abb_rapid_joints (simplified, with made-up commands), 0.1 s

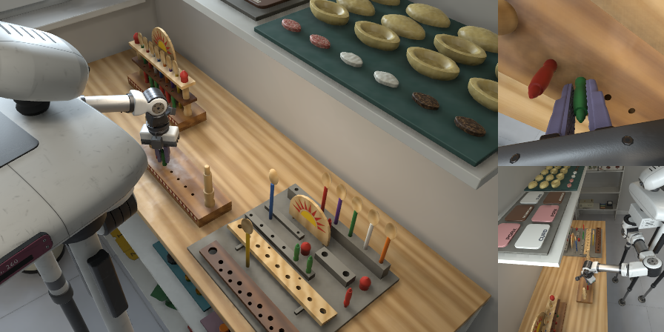R joints -92 99 102 117 87 75 124, 595 255 72, 0 0 -100, 55 -83 0, 14. Torso joints 676. Base. Camera -81 -675 1101, 55 47 -69, 65 -76 0
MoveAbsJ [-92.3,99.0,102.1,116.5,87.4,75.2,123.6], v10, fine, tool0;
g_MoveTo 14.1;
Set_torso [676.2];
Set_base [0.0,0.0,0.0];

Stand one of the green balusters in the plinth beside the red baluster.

g_MoveTo 26.1;
Set_base [-0.2,0.0,0.0];
